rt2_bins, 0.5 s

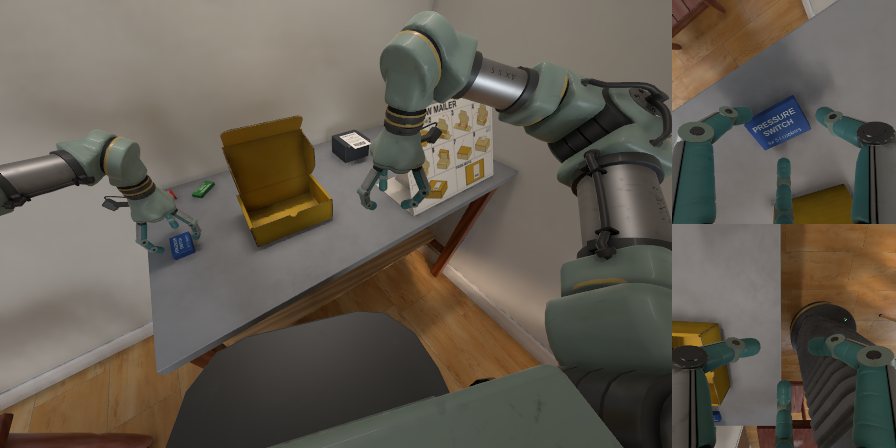R 427 -200 198, 0 0 -100, -98 18 0, 59, tips 0 -37 139, 33 19 139, -32 19 139. L 579 313 41, 0 0 -100, 94 34 0, 81, tips 0 48 147, 42 -24 147, -42 -24 147. Base. Camera 104 -17 503, 67 -15 -73, -22 -97 0

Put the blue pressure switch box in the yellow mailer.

0 128 128 128 128 128 128 150 128 128 128 128 128 128 128 128 128 128 127 115 128 128 128 112 128 128 128 128 128 128 128 128 128 128 128 128
